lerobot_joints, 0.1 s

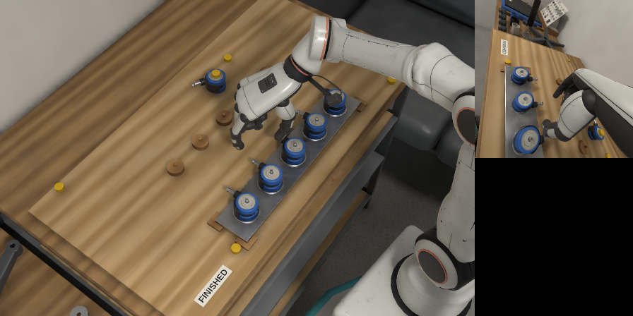R joints 14 3 115 25 68 -113, 539 23 103, 0 1 -100, 53 85 1, 44, tips 22 23 173, 21 115 178, 8 62 106, -14 57 94, -31 55 85. Torso joints 379. Base. Camera 5 650 1190, 40 -41 -82, -72 -69 -1
{"j1.pos": 13.8, "j2.pos": 3.0, "j3.pos": 114.7, "j4.pos": 24.7, "j5.pos": 67.8, "j6.pos": -113.1, "grip.pos": 33, "thumb_x.pos": 21.5, "thumb_y.pos": 22.8, "thumb_z.pos": 172.9, "index_x.pos": 21.1, "index_y.pos": 115.3, "index_z.pos": 177.9, "middle_x.pos": 8.5, "middle_y.pos": 61.7, "middle_z.pos": 105.8, "ring_x.pos": -13.9, "ring_y.pos": 56.9, "ring_z.pos": 93.9, "little_x.pos": -30.6, "little_y.pos": 55.1, "little_z.pos": 84.9, "t1.pos": 378.6, "forward.pos": 0.0, "left.pos": 0.0, "turn_left.pos": 0.0}

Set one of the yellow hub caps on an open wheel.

{"j1.pos": 18.7, "j2.pos": 11.7, "j3.pos": 105.9, "j4.pos": 21.3, "j5.pos": 74.1, "j6.pos": -121.8, "grip.pos": 24, "thumb_x.pos": 22.0, "thumb_y.pos": 28.4, "thumb_z.pos": 160.1, "index_x.pos": 22.2, "index_y.pos": 102.9, "index_z.pos": 160.8, "middle_x.pos": 8.8, "middle_y.pos": 61.6, "middle_z.pos": 105.4, "ring_x.pos": -13.9, "ring_y.pos": 56.9, "ring_z.pos": 94.1, "little_x.pos": -30.3, "little_y.pos": 55.1, "little_z.pos": 84.9, "t1.pos": 378.6, "forward.pos": 0.0, "left.pos": 0.0, "turn_left.pos": 0.0}
